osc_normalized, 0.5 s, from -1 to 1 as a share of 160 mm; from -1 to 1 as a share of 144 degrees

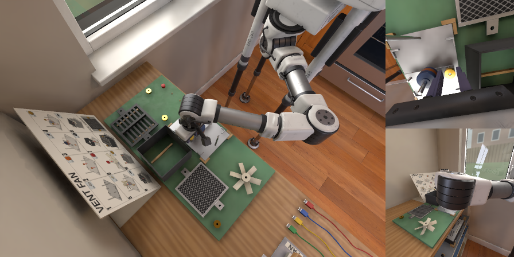R 688 -2 873, 1 0 -100, 100 6 1, 31. Base. Camera 896 201 1625, -29 -27 -92, -71 70 2

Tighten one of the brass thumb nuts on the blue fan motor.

[0.003, -0.006, 0.000, -0.002, -0.002, 0.420, 0.43, 0.000, 0.000, 0.000]
